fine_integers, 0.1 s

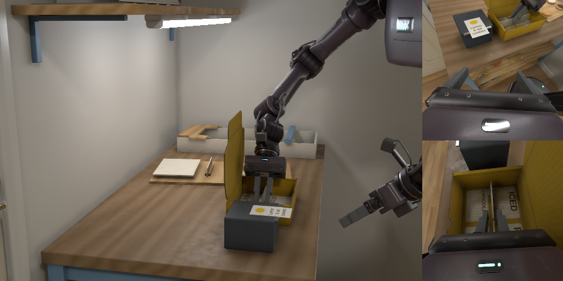R 499 -124 29, 39 54 -74, 81 -59 0, 18. L 445 206 98, 32 -69 -65, -91 -41 -2, 110. Base. Camera 1147 1045 509, -38 -89 -23, -92 40 0
49880,-12385,2885,-23777,-12019,-9062,1847,44478,20578,9819,21077,-13737,9824,11000,0,0,0

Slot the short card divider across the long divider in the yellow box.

48869,-12488,5953,-23721,-12235,-9044,2447,44480,20570,9825,21074,-13744,9839,11000,0,2,-2
